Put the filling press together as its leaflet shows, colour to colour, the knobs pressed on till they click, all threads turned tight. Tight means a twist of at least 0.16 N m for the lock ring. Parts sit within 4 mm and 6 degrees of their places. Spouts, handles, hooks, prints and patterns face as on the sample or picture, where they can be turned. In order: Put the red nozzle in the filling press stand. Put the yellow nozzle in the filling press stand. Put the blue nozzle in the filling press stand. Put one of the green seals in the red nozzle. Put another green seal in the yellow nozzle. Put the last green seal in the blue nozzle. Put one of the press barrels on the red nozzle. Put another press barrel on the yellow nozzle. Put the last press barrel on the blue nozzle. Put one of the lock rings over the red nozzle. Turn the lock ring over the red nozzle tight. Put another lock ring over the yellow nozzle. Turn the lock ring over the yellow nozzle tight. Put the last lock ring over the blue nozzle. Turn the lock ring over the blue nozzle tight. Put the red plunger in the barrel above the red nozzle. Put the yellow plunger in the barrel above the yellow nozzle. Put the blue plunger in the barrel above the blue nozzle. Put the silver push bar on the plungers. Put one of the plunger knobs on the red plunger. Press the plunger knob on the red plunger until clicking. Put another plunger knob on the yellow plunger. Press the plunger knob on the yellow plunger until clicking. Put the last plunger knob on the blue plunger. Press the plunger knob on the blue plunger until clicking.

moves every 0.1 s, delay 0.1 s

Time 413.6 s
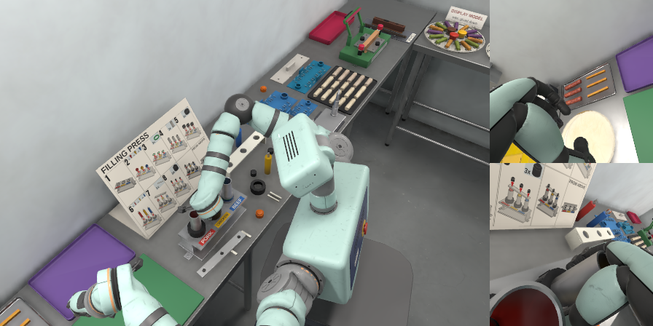C549 R476771439500600503502497600061t513502605i520576606m506576605e499696474 L424717332500600500599500489021t514484590i514438592m505463563e504690285

R501499500500449499500
R501500500500448499500e513492525
R502500500499448500500
R502500500499449500500
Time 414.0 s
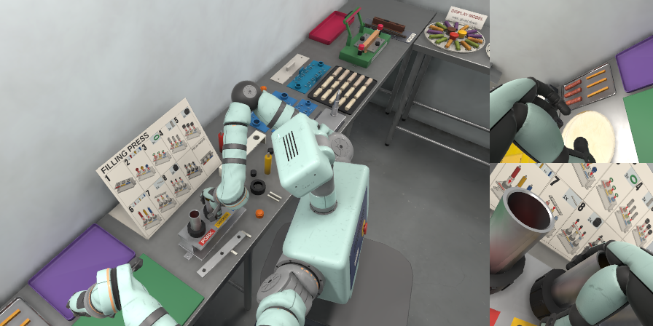C549 R476771439498600503430497571061t513502605i520576606m506576605e505690482 L423717332500600500599500489021t514484590i514438592m505463563e504690285

R501500501500449500500
R501500501499449499500
R501500501499449499500
R501500501500449500500
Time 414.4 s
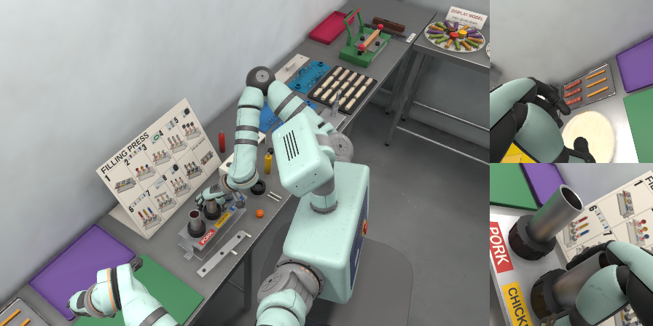C549 R476771439498600501400498500061t513502605i520576606m506576605e515690499 L423717332500600500599500489021t514484590i514438592m505463563e504690284

R501500501499456500500
R500500501499465499500
R500500501499479500500
R500500500499493500500
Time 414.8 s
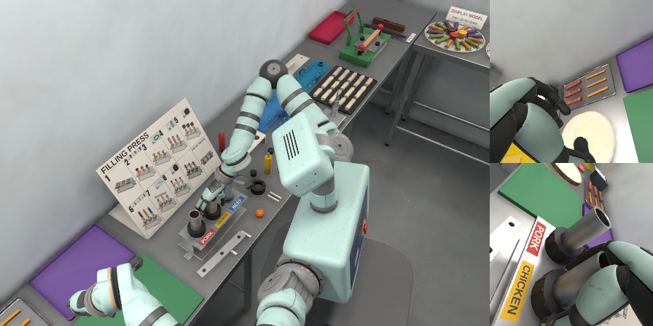C549 R476771439498600499418498442061t513502605i520576606m506576605e525691510 L424717332500600500599500489021t514484590i514438592m505463563e504689284

hold
R500500501
Rt500502500i500499500m500498500
R500500501500500500500t500505500i500496500m500495500
R500500501500498500500
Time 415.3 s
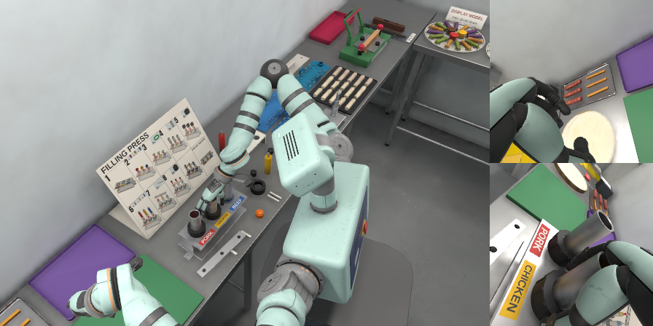C549 R476771439498600499420497440061t513502605i520576606m506576605e526691511 L423717332500600500599500489021t514484590i514438592m505463563e504689284

R500500501500498499500t500505500i500496500m500495500
R500500501500501499500t500501500i500496500m500495500
R501500501500511499500t500499500i500496500m500499500
R501500501500524500500t500502500i500500499m500499500
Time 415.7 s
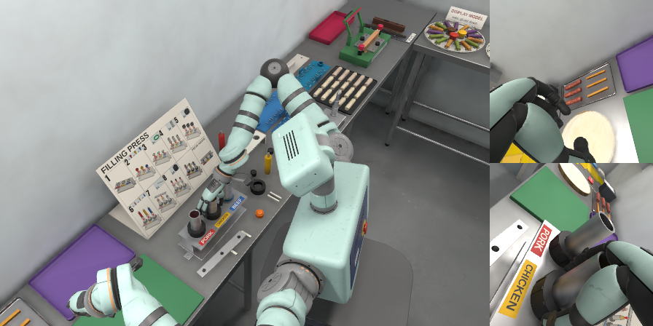C549 R476771439498600499422497437052t513506605i520571606m506571606e526690510 L423717332500600500599500489021t514484590i514438592m505463563e504689284

R500500501500537500500t500511500i500497500m500495499
R500500501499546500500t501519498i499493500m499490498e476501479
R500500501499551500500t501520497i499490499m499489497
R500499501500552501500t501520497i499489499m499487497
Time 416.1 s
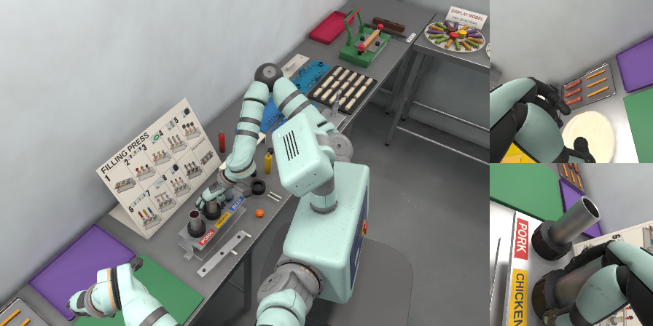C549 R476771439498600500402498481049t513509605i520570605m506571605e520692506 L424717332500600500599500489021t514484590i514438592m505463563e504690285

R500500502500552501500i499489499m500486498
R501500502500552500500t500520497
R502500502500552500500m500487498
R502500502500552501500
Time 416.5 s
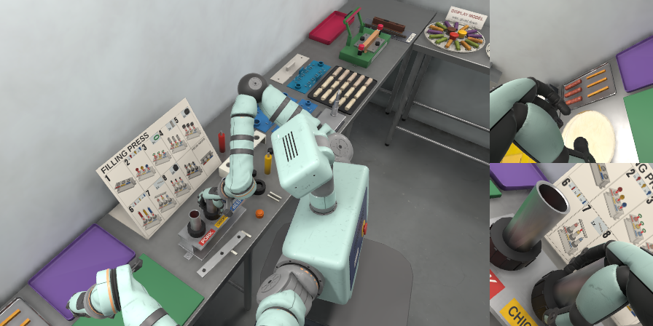C549 R476771439498600502416498554047t514510605i521569605m505570606e508690489 L423717332500600500599500489021t514484590i514438592m505463563e504690285

R502500501500551501500
R503500501499551500500
R503500501499552500500
R503500500500552500500
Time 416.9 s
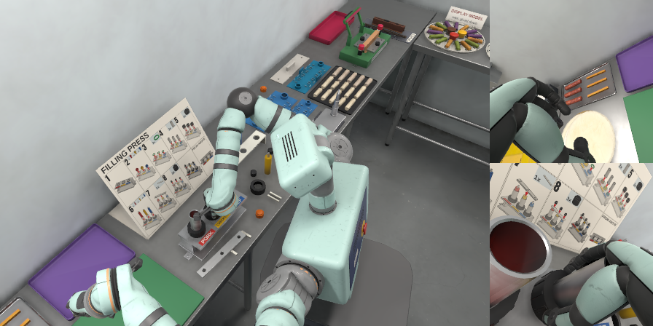C549 R475771439499600503476497597048t514509605i521569605m506570606e501693477 L423717332500600500599500489021t514484590i514438592m505463563e504690285

R503501500500551500500e490526498
R503502500499551501500
R503502499499551501500
R503503499500551500500
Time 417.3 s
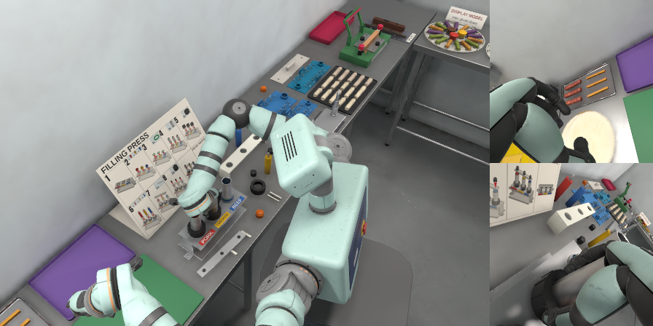C549 R475771440501600502550498587048t514509605i521569605m506570606e498702476 L423717332500600500599500489021t514484590i514438592m505463563e504690285

R503503499500551500500
R503503498499551500500
R502503499499545500500
R502503499500538500500t497521496m500488497e507537521
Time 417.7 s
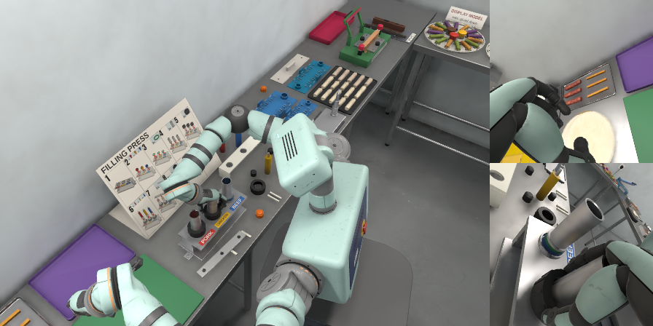C549 R476771440502600501596498529048t515509605i521569605m506570606e498715484 L423717332500600500599500489021t514484590i514438592m505463563e504690285

R502503498500532500500
R502503498500529499500
R501503498500527500500t502522497
R500502497500526500500
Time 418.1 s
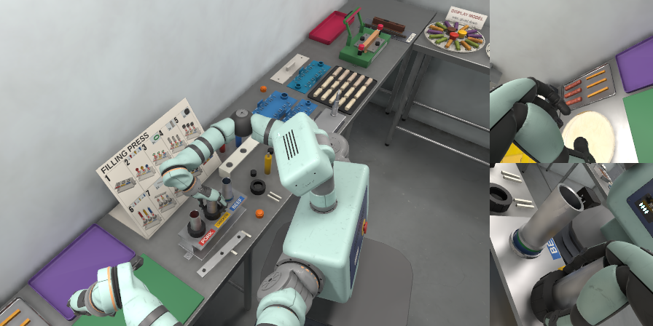C549 R476771440502600500598498481048t511508604i521567605m507569605e501727493 L424717333500600500599500489021t514484590i514438592m505463563e504690285

R500502497500524500500
R500503498500519500500t504521497i498493499m498490498
R500502498500512500500t506520498
R499502497500507499500t509520498i497493499
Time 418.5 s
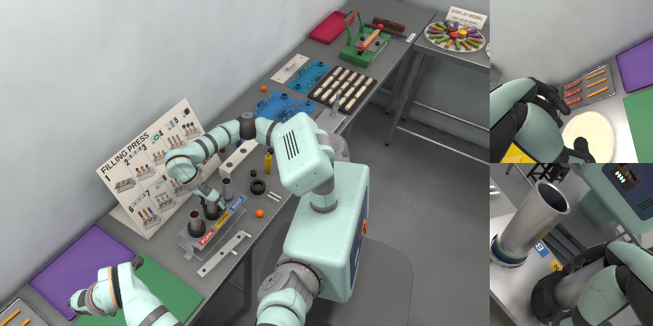C549 R476771440502600499587498451048t506508604i522567605m508570605e505735498 L424717333500600500599500489021t514484590i514438592m505463563e504690285

Rt510521498
hold
Rt506518498m499492498
R501501500500503500500t503508500i499497500m500497500
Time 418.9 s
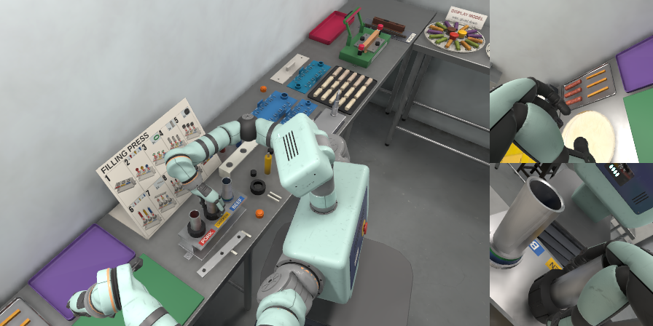C549 R476771439502600498585497448048t508508604i521568605m506568605e506737498 L424717332500600500599500489021t514484590i514438592m505463563e504690285

R501500500500505500500t500499500i500501500m500501500
R500499500501505500500t500499500
R501499501501502500500t501499500i500502500m500502500
R501499501500492500500t501498500i500502500m500502500
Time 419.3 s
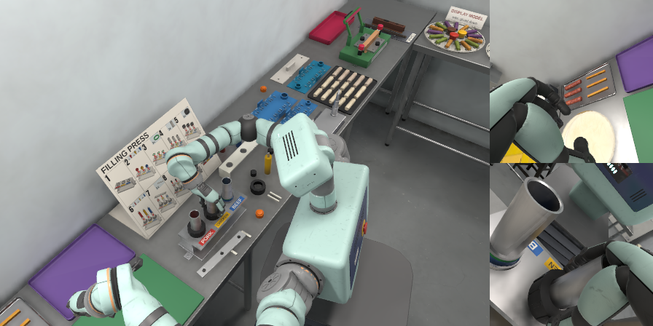C549 R476771439502600498583498445051t507506604i521569605m506570605e506737499 L423717332500600500599500489021t514484590i514438592m505463563e504690285

R501498500500480499500t501496500i500505500m500505500
R501498500501468499500t503491500i500510500m500510500
R501497500501459500500t503489500i499512500m500513500
R501496500500455500500t503492500i499510500m499510500
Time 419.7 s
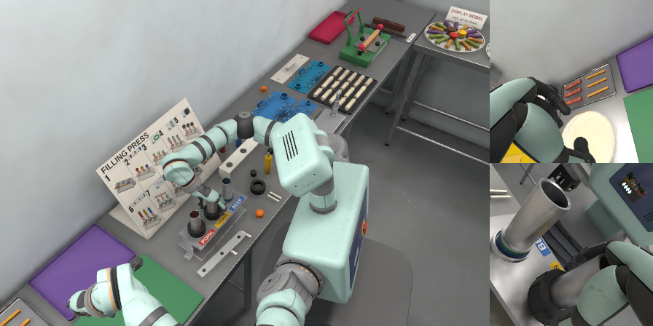C549 R476771439503600499596497471061t509502604i521575605m506575606e502729494 L423717332500600500599500489021t514484590i514438592m505463563e504690285

R501497500500455500500t502497500e490463472
R502497501500461500500
R502497501500468500500t501500500
R501491501499481500500
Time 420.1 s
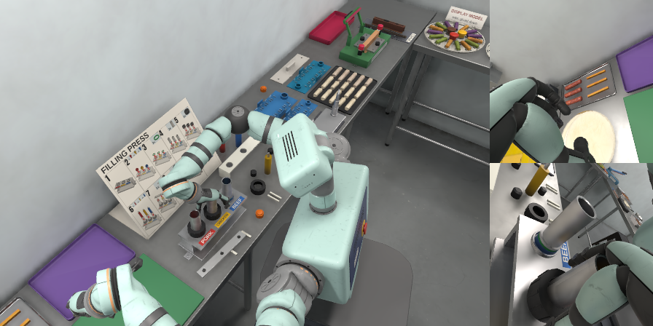C549 R476770439503600501594497535078t512494604i521585605m505585606e498713483 L423717332500600500599500489021t514484590i514438592m505463563e504689285

R501481500499493500500
R502469502
R503460505
R505463510500495500500
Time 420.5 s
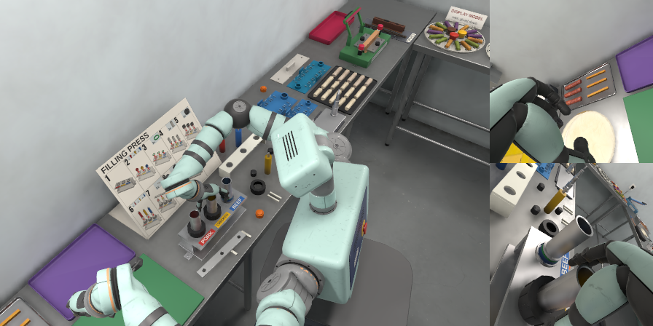C549 R476762439502600501586497551078t512494604i521585605m505585606e499703480 L423717332500600500599500489021t514484590i514438592m505463563e504690285

R506473514500488500500
R506483518500484500500
R506488520500483501500
R506491522500482501500e513486512
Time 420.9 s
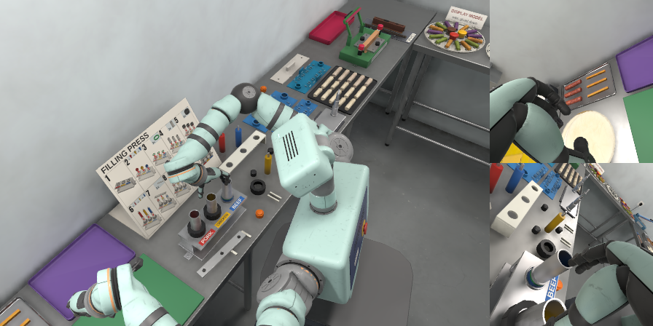C549 R478750445502600501577498564078t512494604i521585605m505585606e504690482 L424717332500600500599500489021t514484590i514438592m505463563e504690285

R507492523500482500500
R508493522500483500500
R507494520500484500500
R506496518500486500500
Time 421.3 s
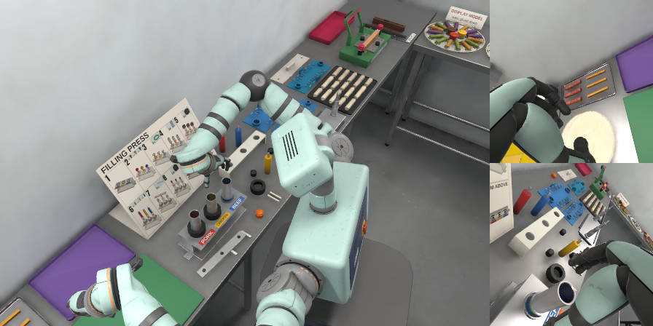C549 R480747455501600501557499582078t512494604i521585605m505585606e511684488 L423717332500600500599500489021t514484590i514438592m505463563e504690285

R505496515500489500500
R504496511500492500500
R503497507500494500500
R502498504
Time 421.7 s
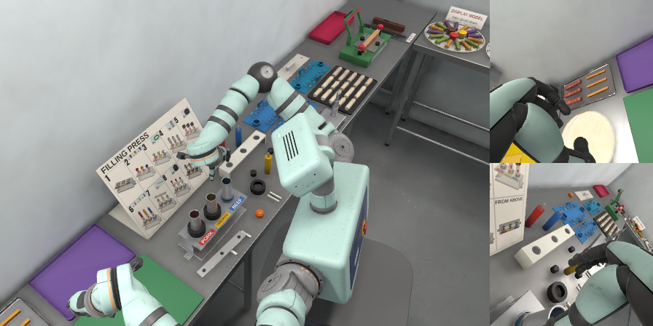C549 R482746461501600501542499591078t512494604i521585605m505585606e516681492 L423717332500600500599500489021t514484590i514438592m505463563e504690285

R502499502500499501500
hold
R502499500500500500500
hold
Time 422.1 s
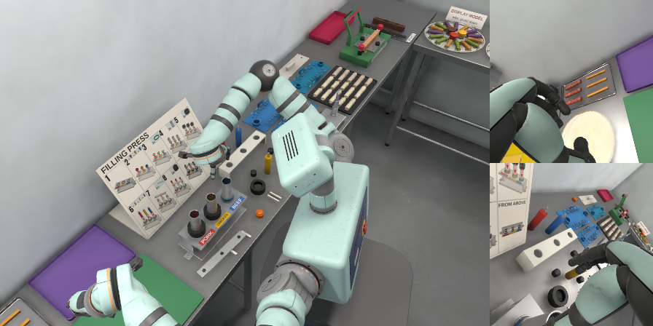C549 R482746462500600501539499592078t512494604i521585605m505585606e517680493 L423717332500600500599500489021t514484590i514438592m505463563e504690285

R501498501 B498504492
B493512476
B488521459
B485528447
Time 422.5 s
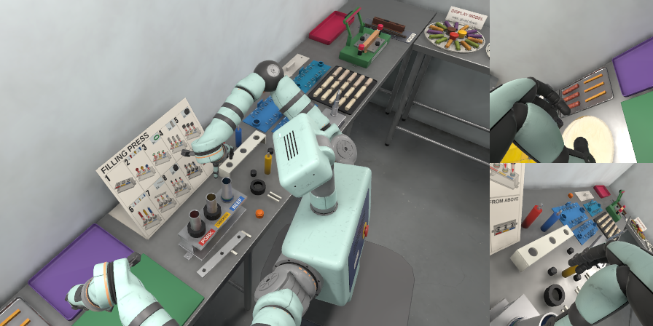C549 R486746463500600500543500590078t512494604i521585605m505585606e521680492 L421717337500600500599500484021t514484590i514438592m505463563e501689284

B484531443
B485529446
B488523455
B493514471
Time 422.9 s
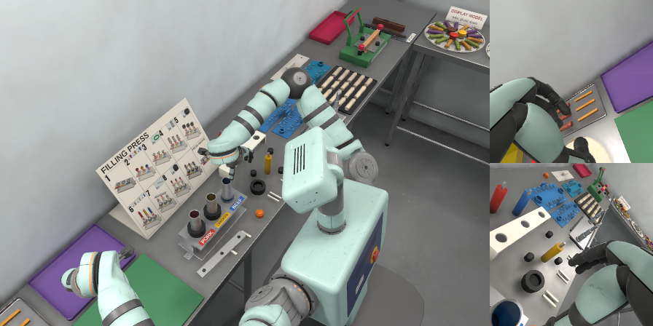C549 R500745460500600501558499582078t512494604i521585605m505585606e539680485 L415717345500600501595500468021t514484590i514438592m505463563e485690282

hold
hold
hold
R502498498
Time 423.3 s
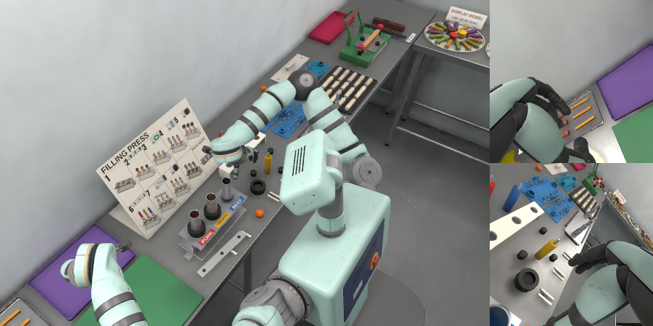C549 R502746461500600500560500580078t512494604i521585605m505585606e544680482 L413717350500600500594500465021t514484590i514438592m505463563e479690283

hold
hold
hold
hold
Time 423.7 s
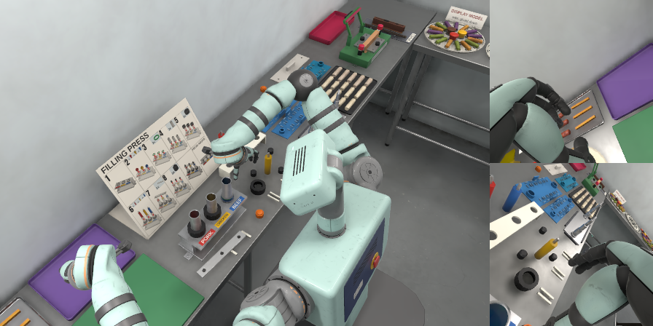C549 R502746460500600501560499580078t512494604i521585605m505585606e544680482 L413717348500600500594500465021t514484590i514438592m505463563e480689283

hold
hold
R503504502500497500500
R505510506500493500500
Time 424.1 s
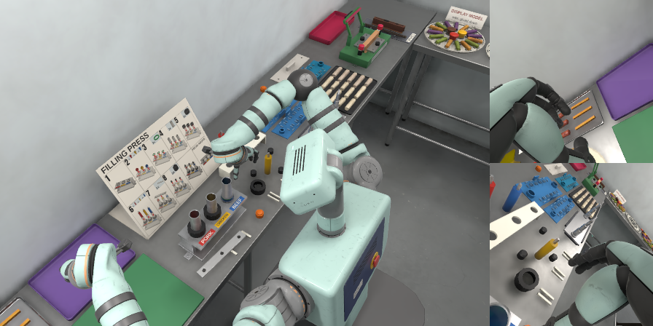C549 R502746461500600501560499580078t512494604i521585605m505585606e544680482 L413717349500600500594500465021t514484590i514438592m505463563e480690283

R507516510500489500500
R509520513500486500500
R511524515500484500500
R511526516501482500500
